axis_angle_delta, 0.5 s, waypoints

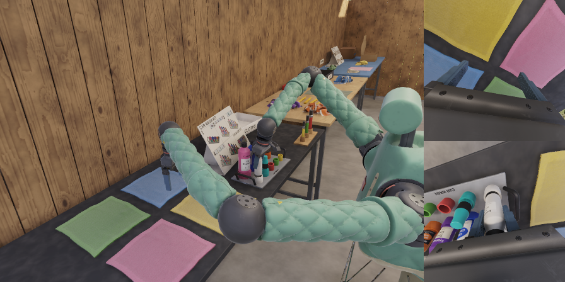R 609 -170 109, 19 -6 -98, 31 95 0, 36. L 888 176 183, 0 0 -100, 0 100 0, 110. Base. Camera 401 1067 774, 31 -87 -39, -95 -32 -5

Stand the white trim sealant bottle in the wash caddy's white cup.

right position: 0.2 -0.1 -0.9; gripper: 3.0
left position: 0.0 0.0 0.0
base: 0.0 0.0 0.0
